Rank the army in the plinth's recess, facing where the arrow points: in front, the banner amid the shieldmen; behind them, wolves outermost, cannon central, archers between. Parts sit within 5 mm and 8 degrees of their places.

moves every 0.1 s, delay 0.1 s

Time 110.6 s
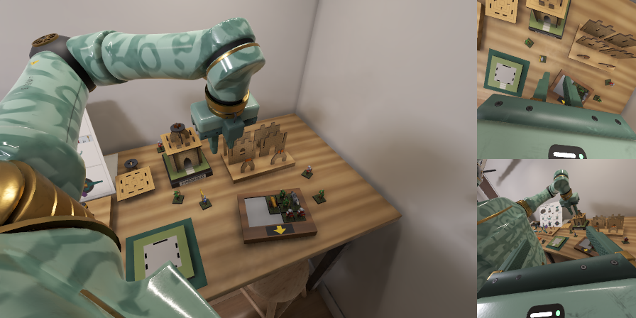C544 R570545264414507550551513585110e610581176 L489576340487596526589500545027e427533342 E541544

L500479500
L498485501500501500500
L494490505499508500500
L488494510498516500500
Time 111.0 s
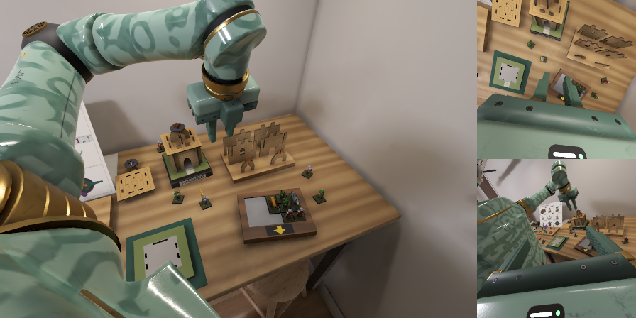C544 R570545264414507550551513585110e610581176 L488569341489596526591500541027e425530341 E541544

L482498516498524500500
L478499520498530500500
L477500521497532501500
L477501521497533501500
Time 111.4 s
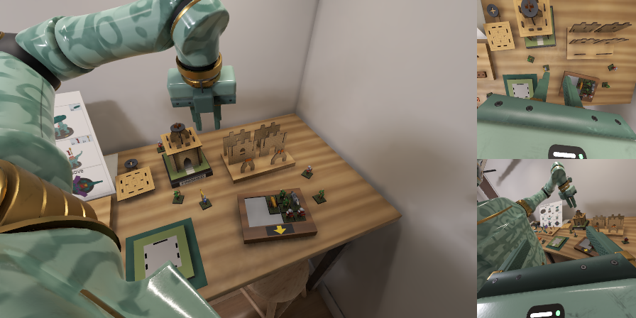C544 R570545264414507550551512585110e610581176 L480568348499597524600501501027e411533334 E541544

L477502522498533501500
L477503521498532502500
L477504521498533503500
L478504521498533503500
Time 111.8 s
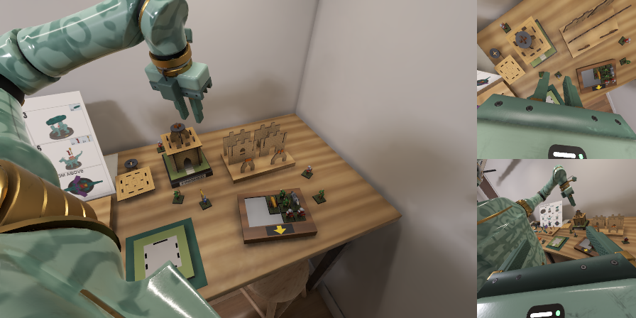C544 R570545264414507550551512585110e610581176 L470570358508598518588502453027e400537326 E541544

L478505521498532503500
L477506521499532503500
L477506521500533503500
L477507520500533503500
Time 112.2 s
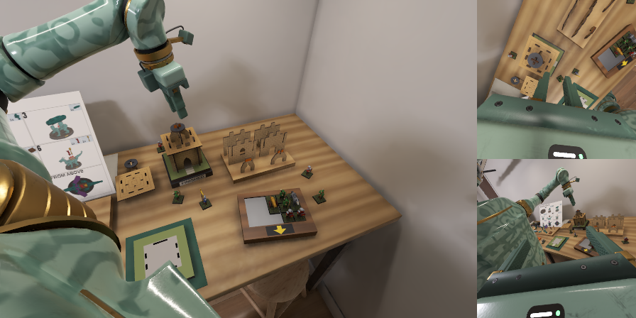C544 R570545264414507550551512585110e610581176 L460573367511599511555503417027e396538323 E541544

L478509520500532504500
L478510521500532504500
L478511521500533504500
L477512521501533504500
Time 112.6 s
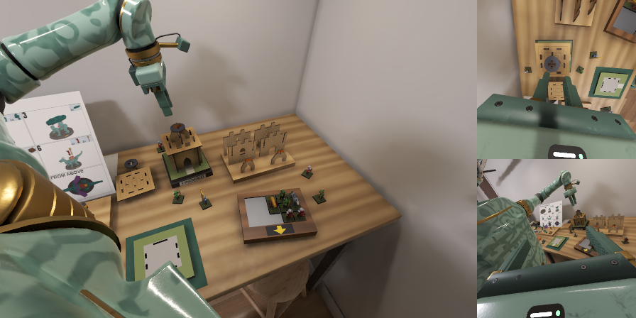C544 R570545264414507550551512585110e610581176 L451577376510599505509504400027e396538323 E541544

L477514521502532504500
L478516521502533503500
L478519521502533503500
L478521521503532503500
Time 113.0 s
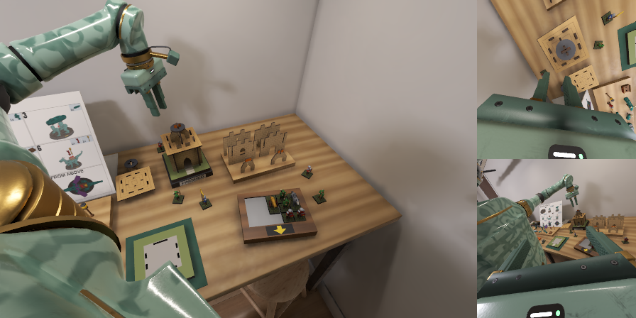C544 R570545264414507550551512585110e610581176 L441584386507600502461505408027e397539324 E541544

L478525520503532503500
L478530520503531503500
L479538520503530502500
L482545518503528501500
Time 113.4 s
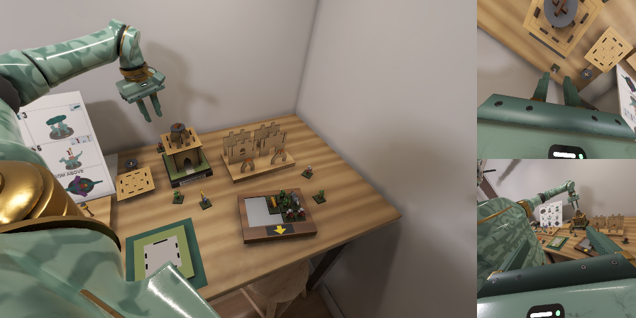C544 R570545264414507550551512585110e610581176 L431598395505600503423506436027e400540326 E541544

L486545513503521501500
L492541508502513501500
L496531504502506500500e506503505
L499522501501502500500e503500503
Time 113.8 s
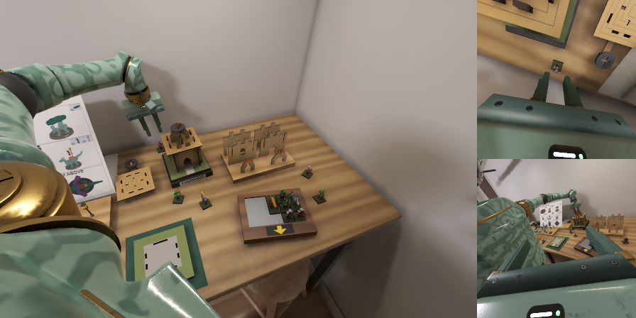C544 R570545264414507550551512585110e610581175 L427616399506600504411507455027e403543329 E541544

L500511500
hold
hold
hold
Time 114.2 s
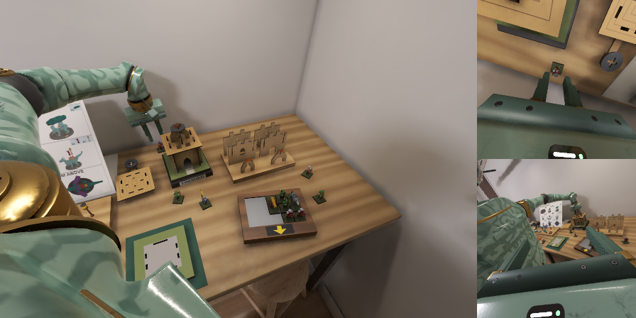C544 R570545264414507550551513585110e610581176 L427619399505600505411507455027e404543330 E541544

hold
L500505502500501500500
L500510504500502500500
L501514503
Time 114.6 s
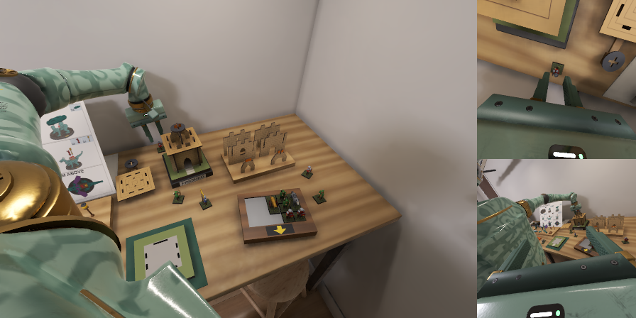C544 R570545264414507550551512585110e610581176 L427621400505600504410507456027e406543331 E541544

L501515501
L501514500
L500511500
L500506500
